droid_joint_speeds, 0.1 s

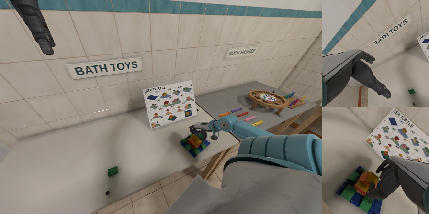R joints -46 47 36 114 66 -45 -2, 290 -481 78, 1 12 -99, 100 -6 1, 21, tips 17 22 107, 17 72 108, 6 44 72. L joints 122 -5 -57 62 64 -114 59, 472 -32 598, 0 0 -100, -100 0 0, 96, tips 15 12 123, 21 -106 124, 4 -106 125. Torso joints 385. Base. Camera 110 -55 634, 61 -50 -62, -63 -77 0

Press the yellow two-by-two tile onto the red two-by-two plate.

[0.09, -0.09, -0.15, 0.40, -1.18, -0.20, 0.60, 0.93, 0.008, 0.060, 0.000, 0.010, -0.060, 0.000, 0.000, 0.000, 0.000, 0.00, 0.00, 0.00, 0.00, 0.00, 0.00, 0.00, 0.00, 0.000, 0.000, 0.000, 0.000, 0.000, 0.000, 0.000, 0.000, 0.000, 0.000, 0.000, 0.000, 0.00]
